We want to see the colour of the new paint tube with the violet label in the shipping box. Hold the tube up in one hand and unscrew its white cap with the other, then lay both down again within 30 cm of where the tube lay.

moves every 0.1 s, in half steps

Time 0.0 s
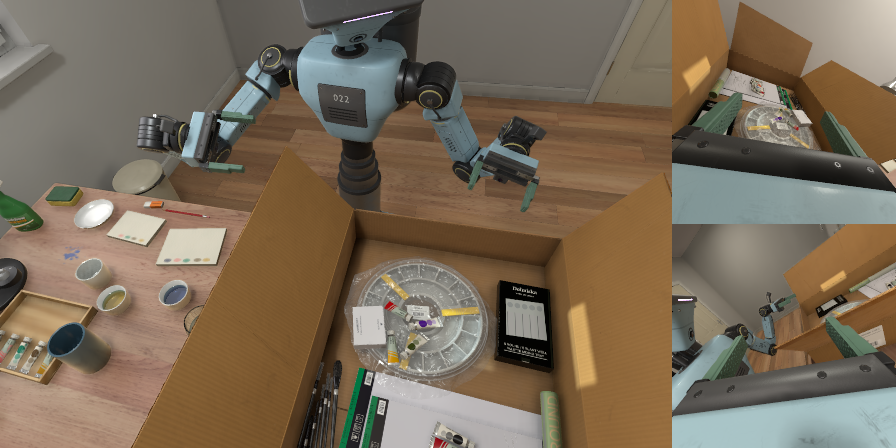C550 R441631419599507485484536408110e390681479 L574662397454507412412482545110e591721486

hold
R500496500 L500496500
R500486500e500486500 L500486500e500486500
R500472500e500472500 L500472500e498472501
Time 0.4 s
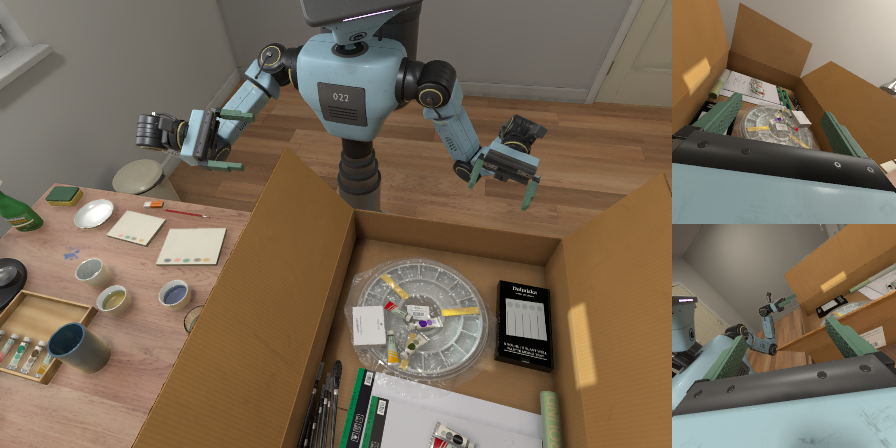C550 R441629419599507485484536408110e390680479 L574659396454507412412482545110e591720485

R500462500e500462500 L500460500e498462501
R500454500e499454498 L500452500e505456497
R500448500e499452498 L500450500e508454494
R500454500e499456498 L500454500e503458498
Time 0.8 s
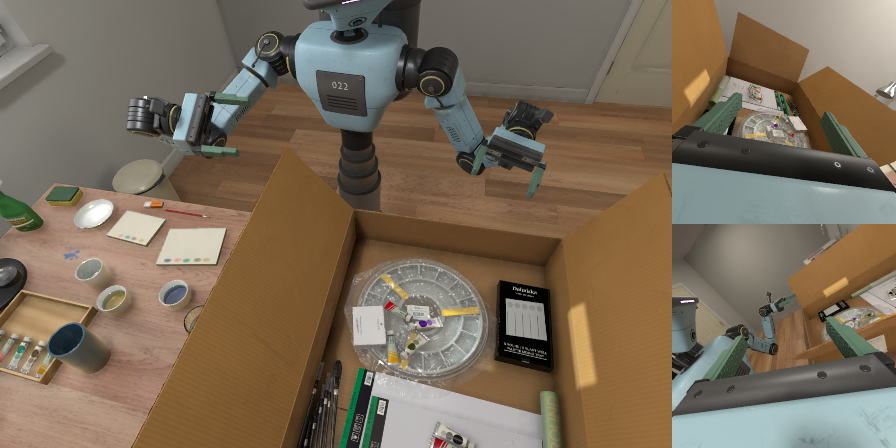C550 R441618419599507485483536408110e390670478 L574649396454507412412482545110e592710484

R500460500e500460500 L500460500e500460500
R500462500e500462500 L500460500e500460500
R500460500e500460500 L500460500e500460500
R500460500e500460500 L500460500e498460501
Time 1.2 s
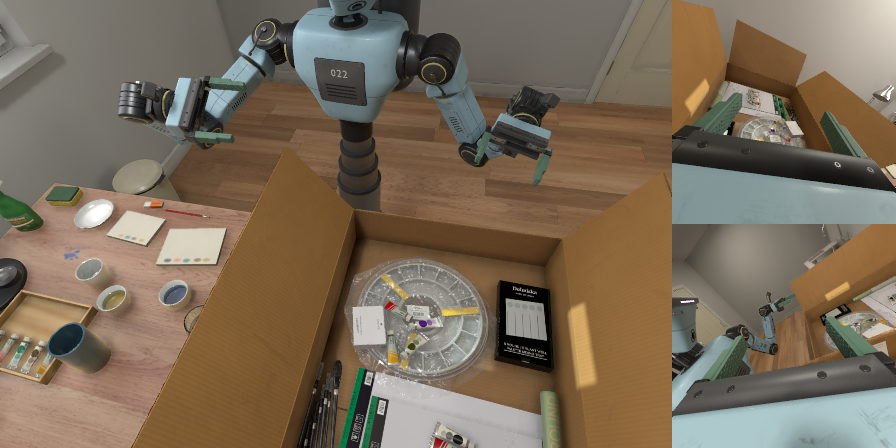C550 R441609419599507485484536408110e390662478 L574640396454507412412482545110e593701484

R500460500e500460500 L500462500e497460502
R500460500e500460500 L500460500e498460501
R500460500e500460500 L500460500e500460500
R500460500e500460500 L500460500e500460500
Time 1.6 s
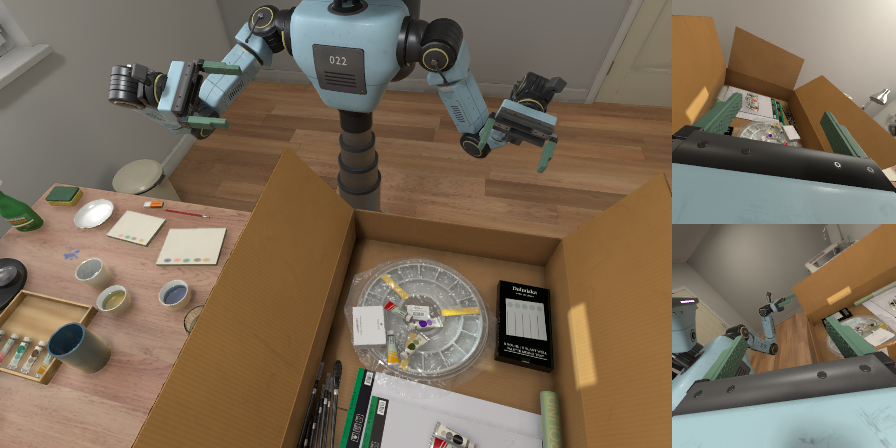C550 R441601419599507485484536408110e390653478 L574631396454507412412482545110e592692484

R500462500e500462500 L500462500e498460501
R500468500e501466502 L500468500e495464506
R500478500e501474504 L500478500e490472510
hold
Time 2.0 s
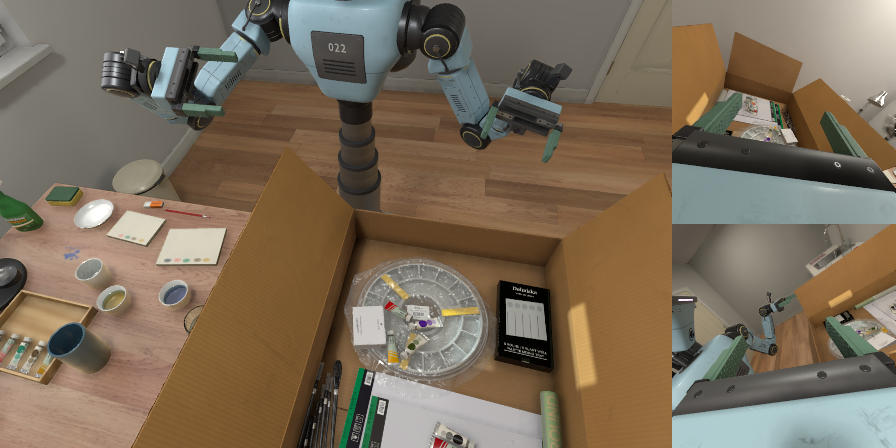C550 R441595419599507485483536408110e390645479 L574625397454507412412482545110e591685485

hold
hold
hold
hold
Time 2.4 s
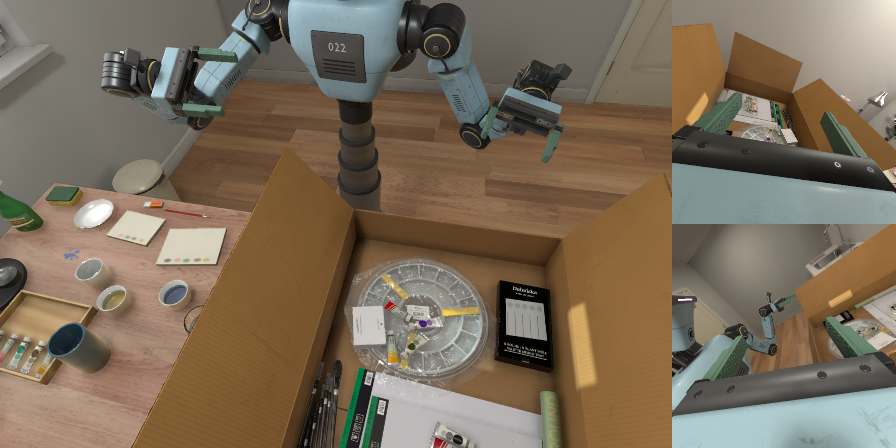C550 R441595419599507485483536408110e390645479 L574626396454507412412482545110e591685486

L492514489500502500490
L483534473500504497479
L472556456504510492500
L464574445505520487486
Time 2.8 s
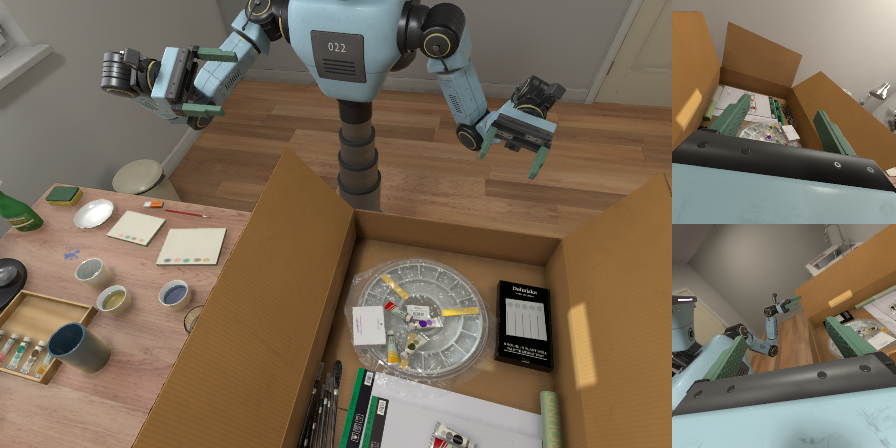C550 R441595419599507485483536408110e390645479 L570634389449510415415484549082e589686485

L458586434508530480500
L456592431510538473490
L455594429512544469500
L456594431512544469490e533464418
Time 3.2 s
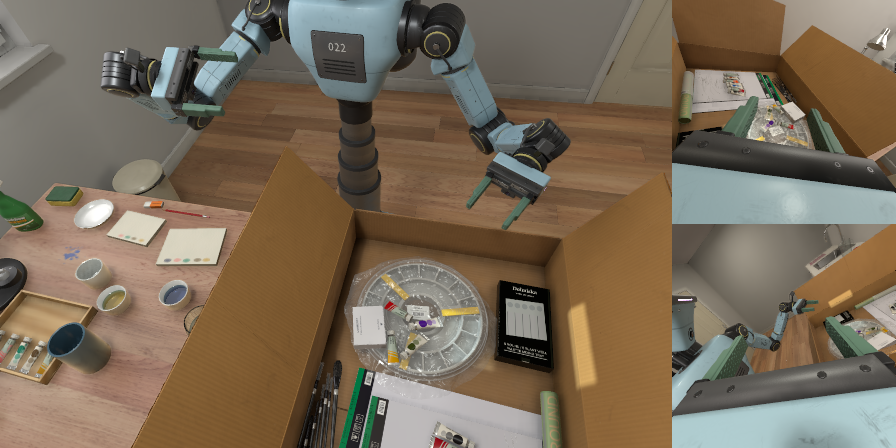C550 R441595419599507485483536408110e390645479 L560654374430528434430495571062e595681475

L458594430512542469500e519462408
L456594431512544469489e508456401
L458594437511544470500e494452399
L458596441511542470490e477454399
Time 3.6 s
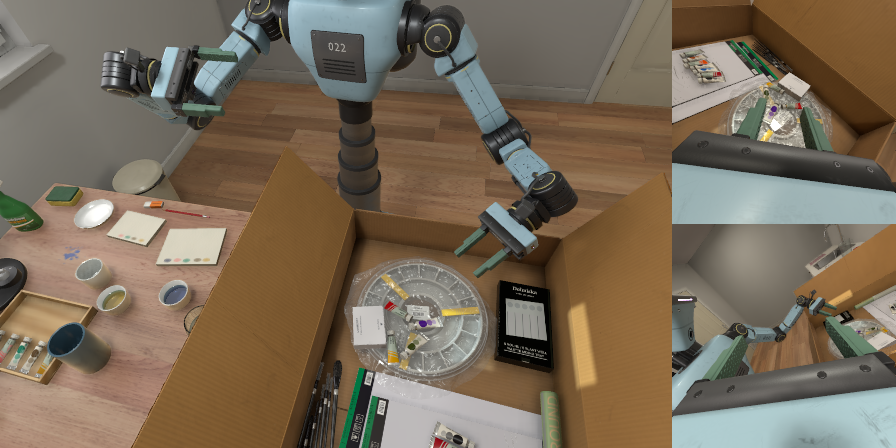C550 R441595419599507485483536408110e390645479 L551675359421549462456500590041e597672454

L461594449509538471500e465460405
L464592459509534474500e454464415
L470580472507524483500e455474439
L475568481504514488500e460486460
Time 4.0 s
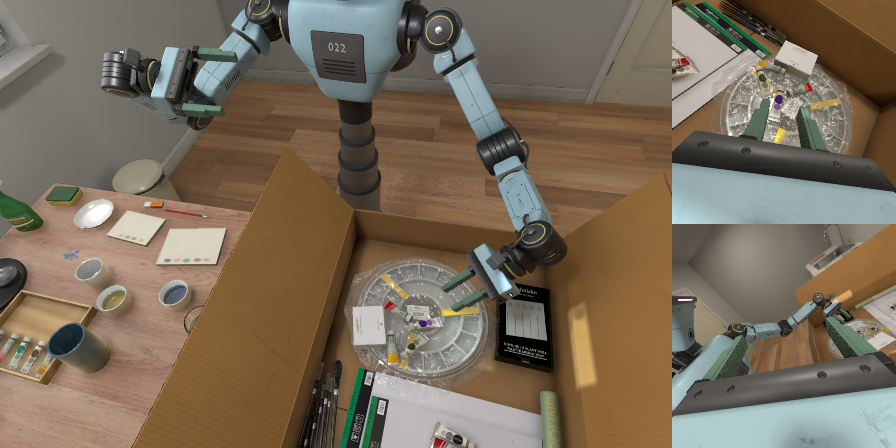C550 R441595419599507485483536408110e390645479 L544693351424562482477500597038e588665437

L480556489503508493500
L485544493500504497497
L493524497499500498497
hold
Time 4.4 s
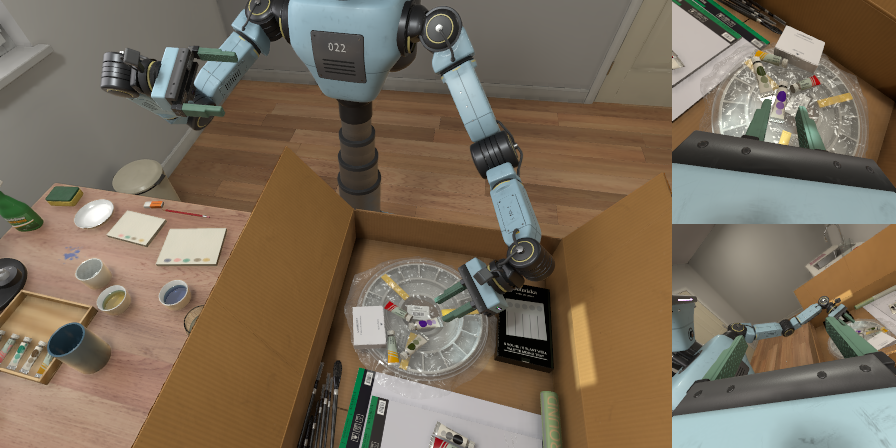C550 R441595419599507485483536408110e390645479 L541701350425564484480500598035e583664433

L500500500
hold
hold
hold
L482512495500500500495
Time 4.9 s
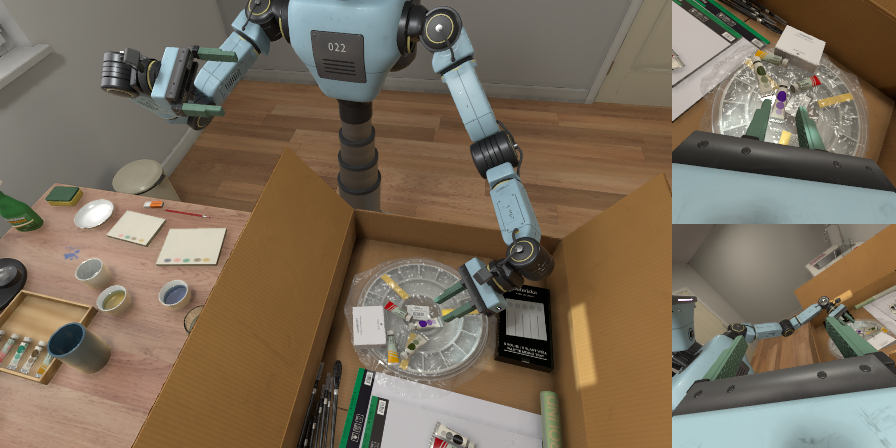C550 R441595419599507485483536408110e390645479 L541701350425564484480500598035e583664433

L464528491
L459540490
L465542493
L477534495
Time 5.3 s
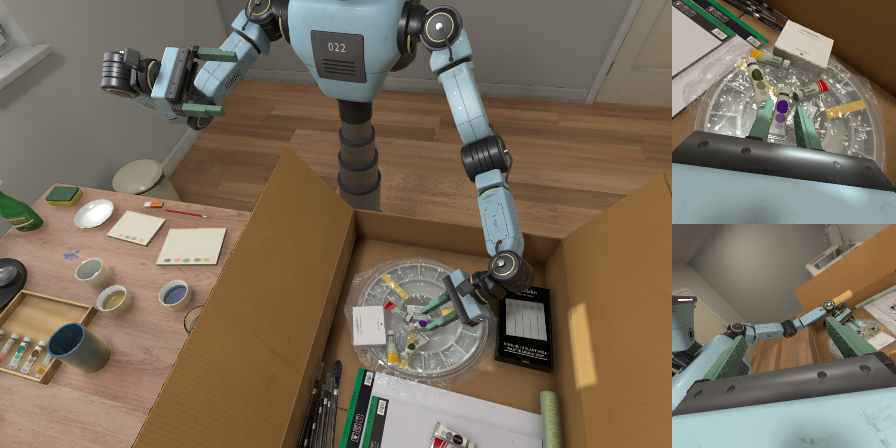C550 R441595419599507485483536408110e390645479 L533710348425564484480500598030e576665431

L486524498
L493514500
L498506501500500500497
L502500499500500500497
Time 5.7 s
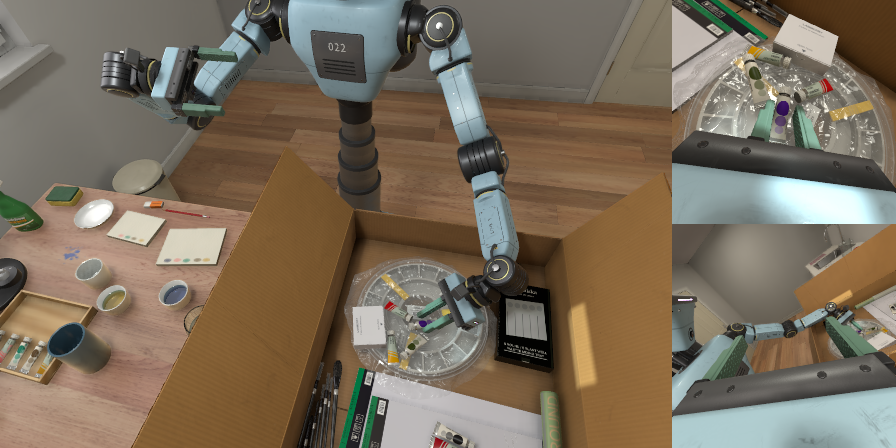C550 R441595419599507485483536408110e390645479 L531712347425564484480500598027e574665430

L502498499500500500495
L500500500
L500500500500500500495
hold
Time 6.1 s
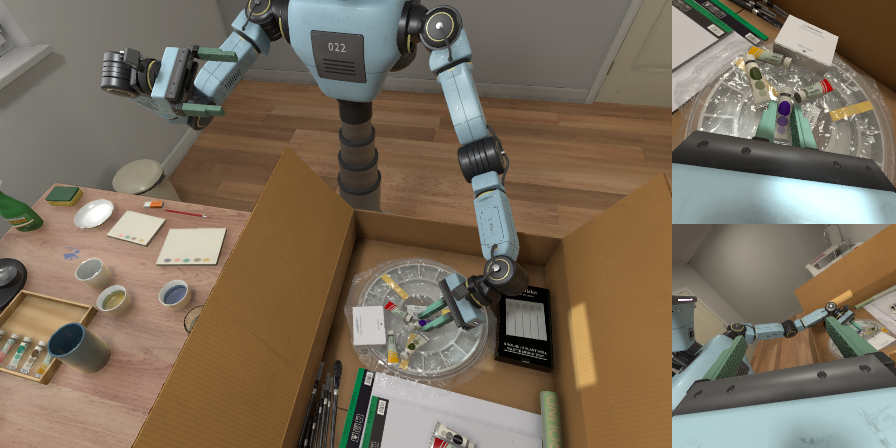C550 R441595419599507485483536408110e390645479 L531712347425564484480500598020e574665430

L500500500500500500495
hold
L500500500500500500495
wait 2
R517506490504500499488 L500480500
R539514480512502499476 L501456502
R561522469535504497500 L502428506501502502500
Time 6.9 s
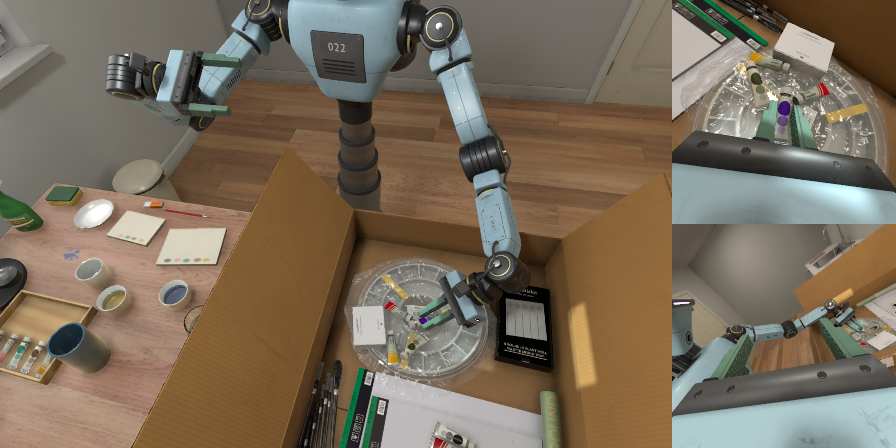C550 R445596416599507485483540410087e391646478 L531708347425564484480500598019e576665431

R574526462558508496486 L500408510502506503500e520492501
R577526460580512495500 L500390517502514506500e516482491
R573526461593514493488 L498384526504520509500e516474484
R569526463598518490500 L499382533506524513500e516470481
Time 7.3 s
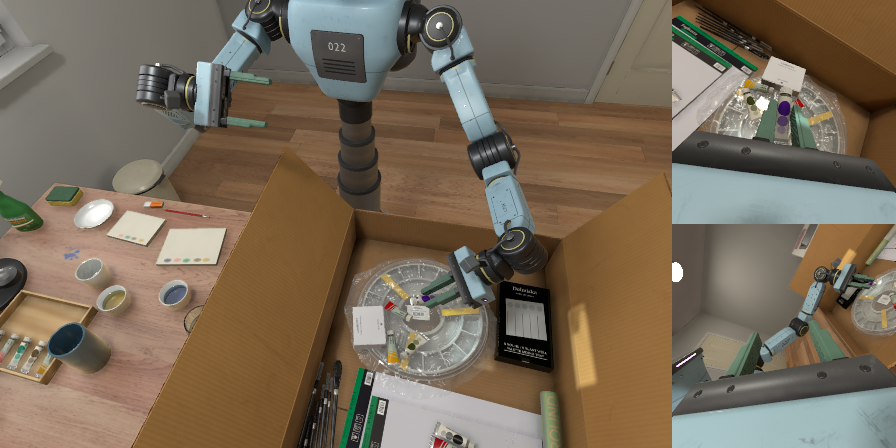C550 R462602408598513483480582446061e395643473 L531685351422562492489498599019e580661430

R569526463598520490488 L499382540508526514500e512470482
R569524463598522490500 L501382546505526514500
R569526463598524490488 L500384552505528514500e524462485
R569526463597524488500 L501386553505528514500e541448486
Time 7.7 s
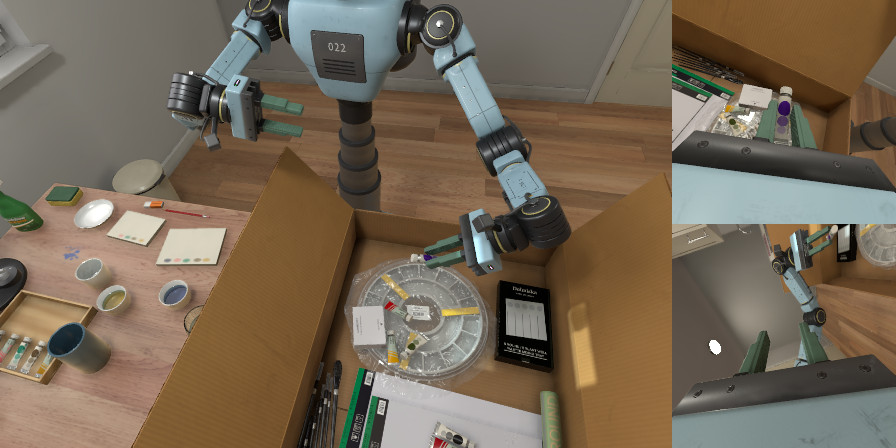C550 R477607401596520480484597519037e399639468 L531660361416554510509494599019e584655426

R568524462597526488493 L501390550506526513500e545440488
R569524463596528486500 L501398546506522513500e536446489
R571524465596530486500 L500406542505518511500e525454490
R568526464594532487500 L501424536503514508500e518466495
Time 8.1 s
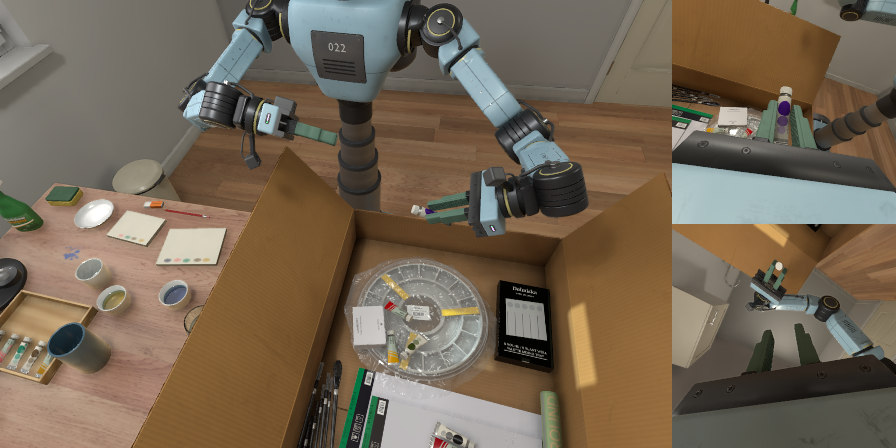C550 R493613393594527478501560580030e406633462 L531638372416547526526492596019e592643424

R568524464593534486500 L501438529501508504500e520468498
R571526465587534485500 L501454522e514480500
R572526466578532486500 L500466514501502502500e508486501
R565524471557524491500 L500482507
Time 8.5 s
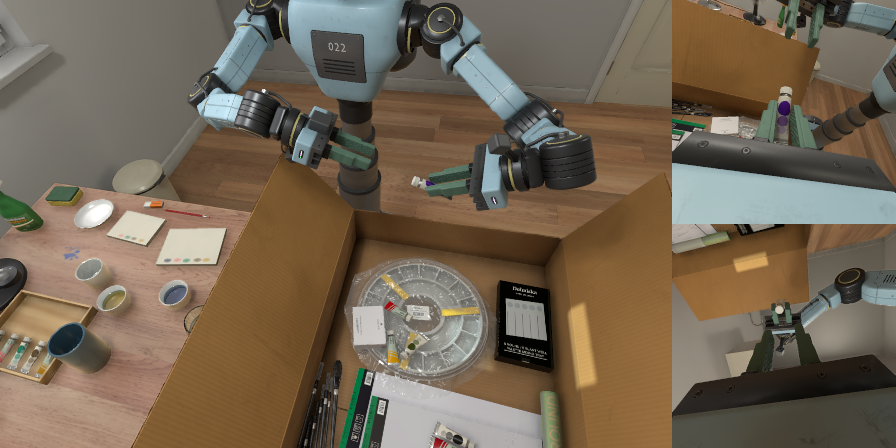C550 R508618385591533476526499596030e417626456 L531627377416545530530492595019e596638424

R556520475537516493500e553492482
R543518482519510496500e544504489
R534514489509504499500e533504494 L500500500
R517506493e518500497
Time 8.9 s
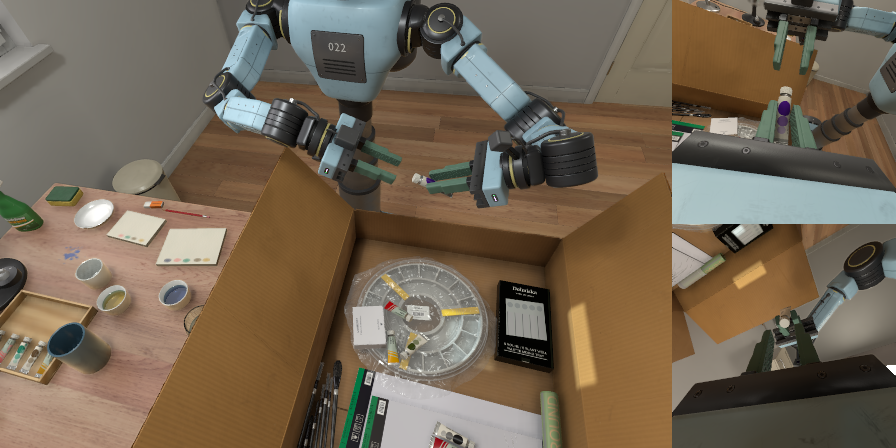C550 R518622381590536475534480592030e426625453 L532627377416545531530492595019e596638424

Re504498499
hold
hold
R512504499514504495497
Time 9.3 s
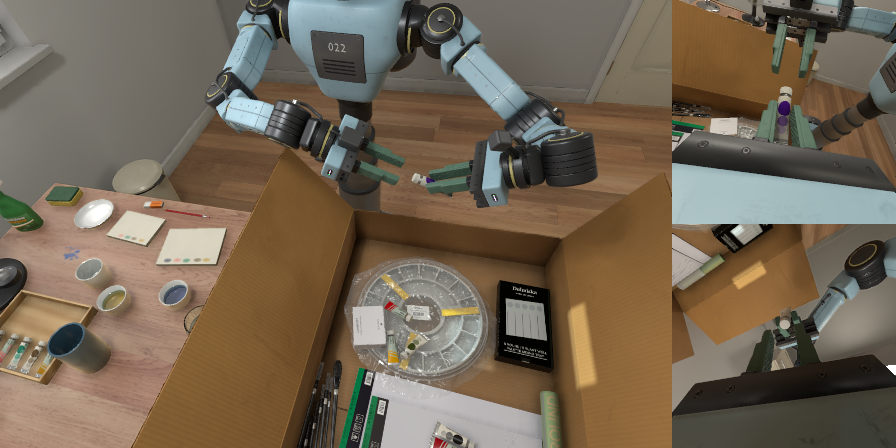C550 R519622381590536475534480592030e427625453 L532627378416545531530492595019e596638424

R522508497526508489500
R528510495536510485500
R524510493538510485500
R521508495527508490500
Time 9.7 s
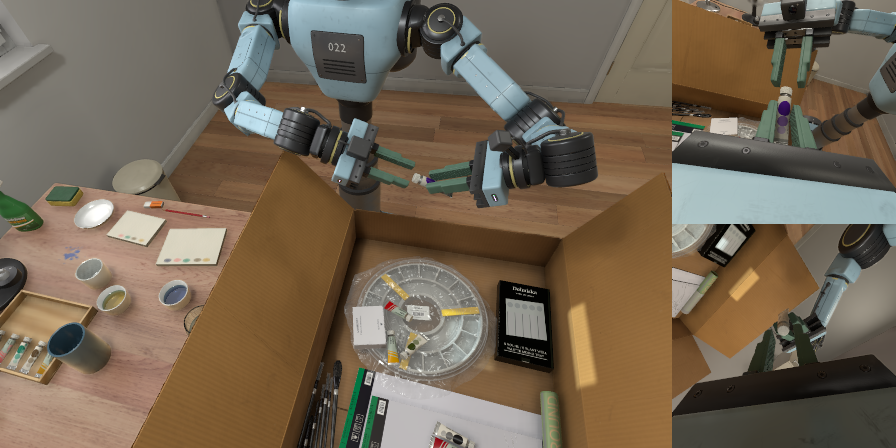C550 R524624380592533477536455582027e432626452 L532627378416545530530492595019e596638424

R518506497514504495483
R510504497
hold
R503502500
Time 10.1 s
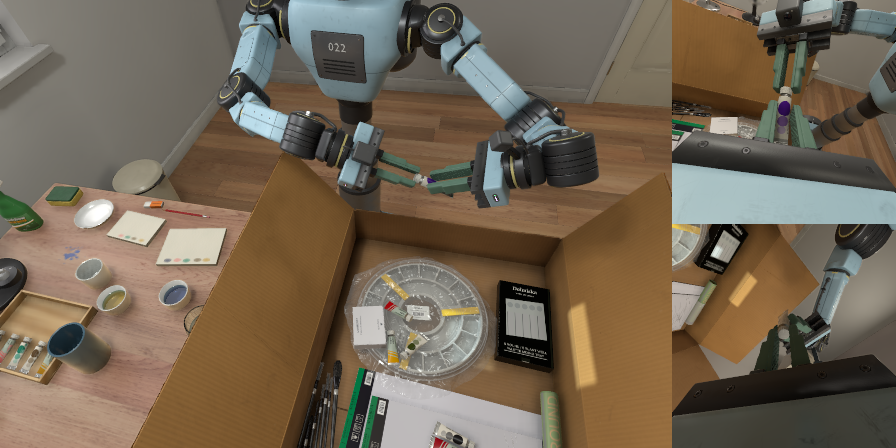C550 R526625379592532478537449578016e434625452 L532627377416545530530492595019e596638424

R503502500493498500494
R503502500454484511500
R503500500413470522500
R504502502395462528500
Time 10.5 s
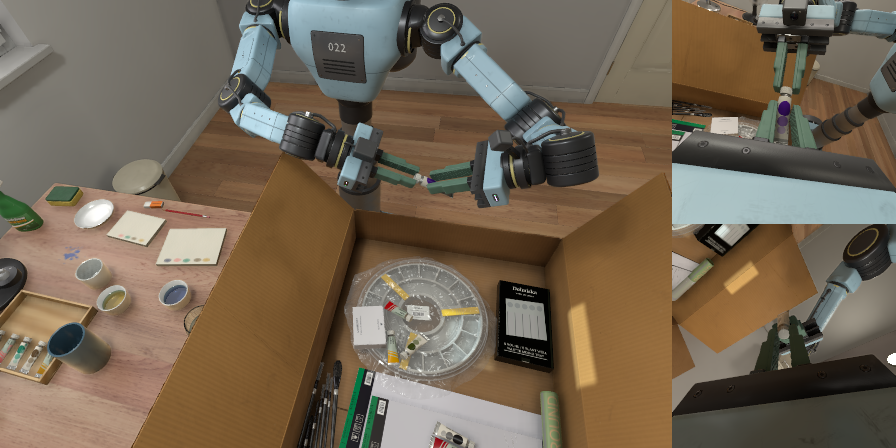C550 R526625379592532478530479593016e435627452 L532627377416545530530492595019e596638424

R504502502389460530500
R504502499386460529500
R504500499388462528500
R503500500390462528500
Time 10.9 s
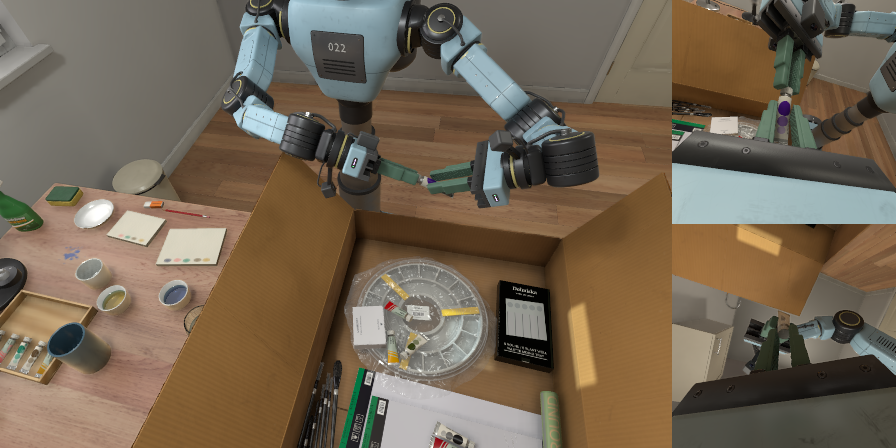C550 R526625379592532478499559581016e436628452 L532627377416545530530492595019e596638424

R503500500390462528500
R503500500389462527500
R504500499388462528500
R504500499388460528500
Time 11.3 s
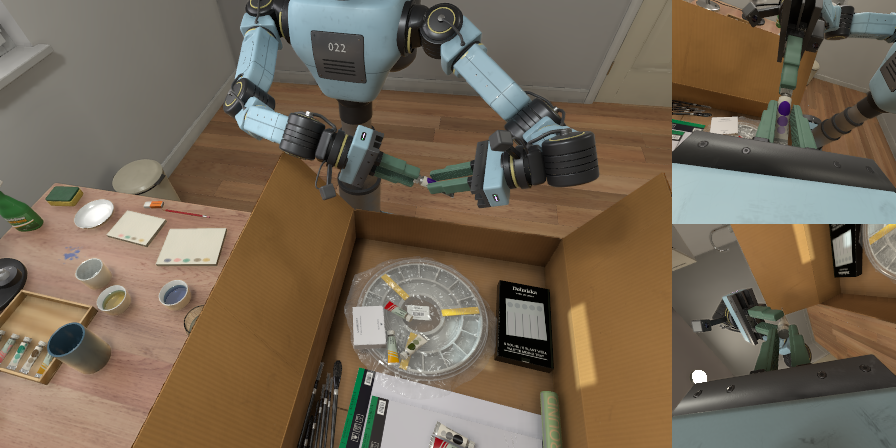C550 R526625379592533478468595509016e437629452 L532627377416545530530492595019e596638424

R503500500389460527500
R503500500388460528500
R503500500388460528500
R506500501389460527500
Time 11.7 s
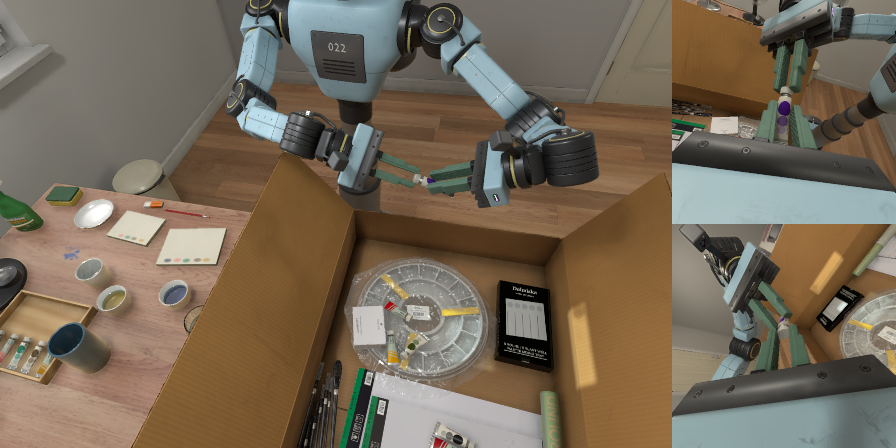C550 R526625379592533478461560430015e438630452 L532627377416545530530492595019e596638424

R506500501389460527500
R504500502389460527500
R504500502389460527500
R504500502390460528500
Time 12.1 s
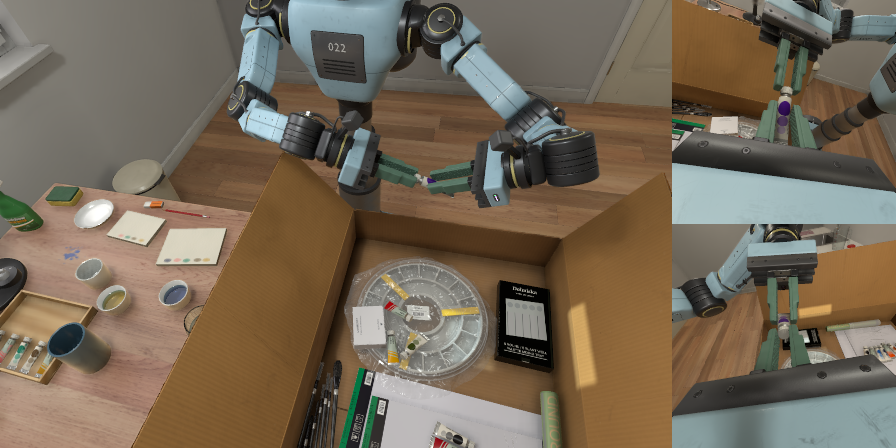C550 R526625379592532477482482403015e438631452 L532627377416545530530492595019e596638424

R504500502389458530500e513506501
R506500501388458528500
R506502501389460527500
R503500500389460530500
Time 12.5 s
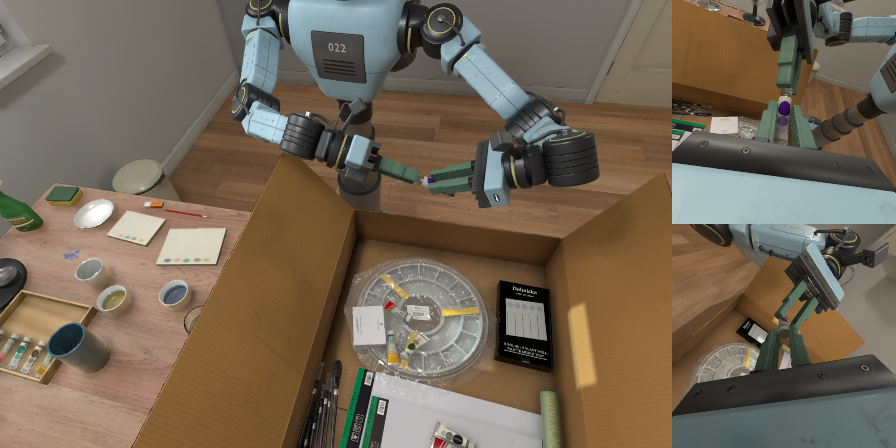C550 R526625379592532477516416448015e439633453 L532627377416545530530492595019e596638424

R503500500389460530500
R503500500390460528500
R506502501395462528511
R506500501434476517500
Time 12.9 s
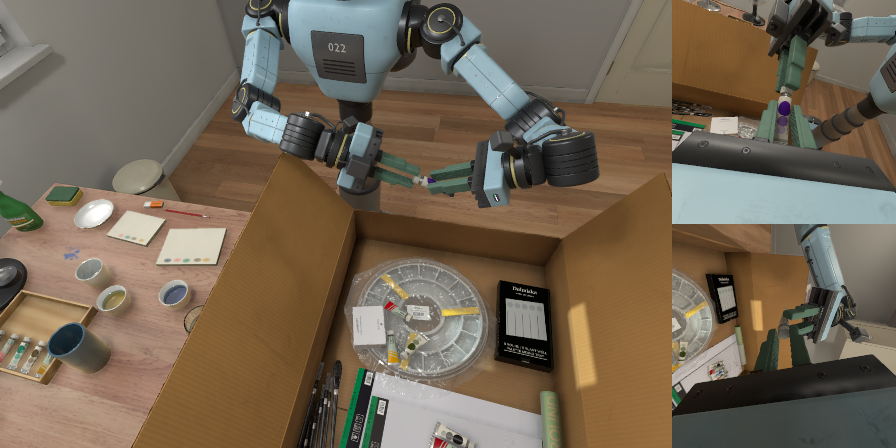C550 R526625379592532478538412529023e440633453 L532627377416545530530492595020e596638424

R504500502473490507500
hold
R497500500506502498500
R500498500545516488500 L500500500500500500504
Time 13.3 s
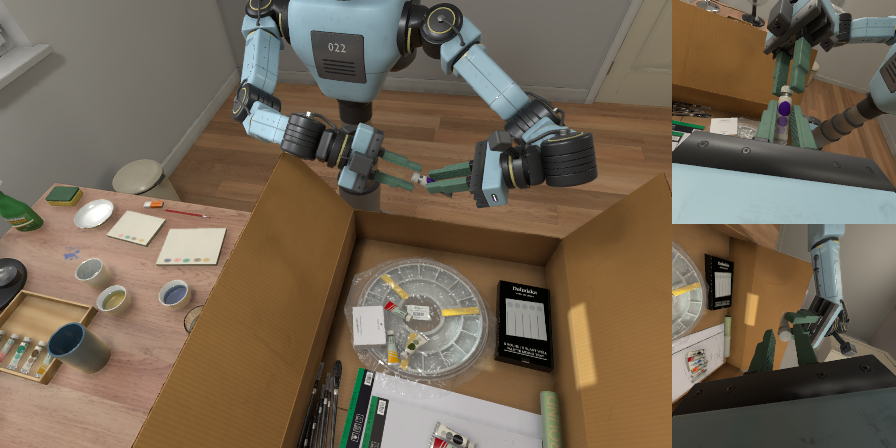C550 R526625379592532478538416539026e440633453 L531627378416545531530492595019e596638424

R500498500587530478500
R500500500606538474500
R500502500608538473500
R500500500608538473500e504504502
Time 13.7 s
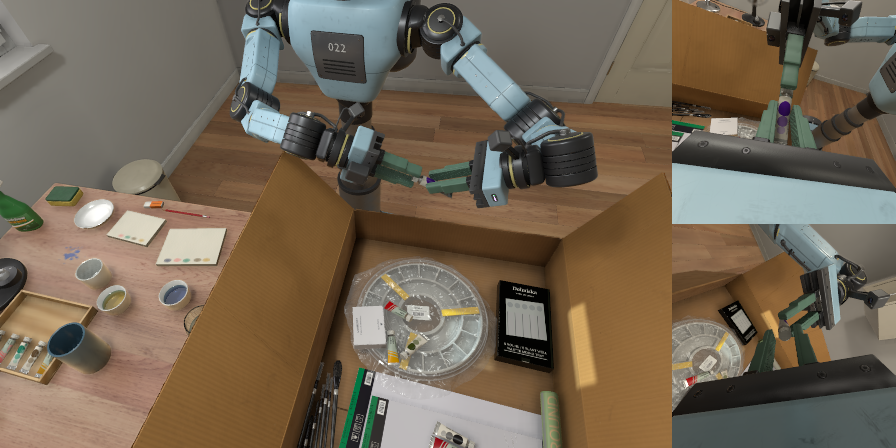C550 R527625380592532478523409465026e439632453 L531627378416545531530492595019e596638424

R499500498610538472500
R500500500610540472500
R500500500610540472500
R500500500610538472500
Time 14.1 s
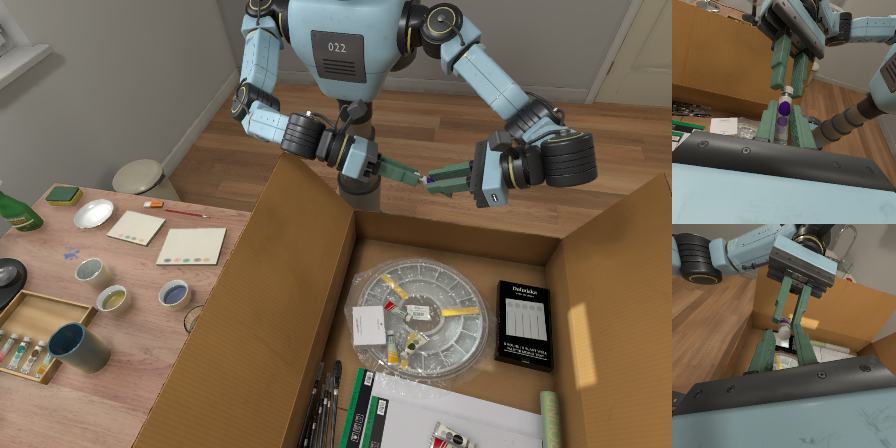C550 R527625379592532477490464407026e439632453 L531627378416545531530492595019e596638424

R500500500608538473500
R500500500608538473500
R500500500608538473500
R500500500610538472500
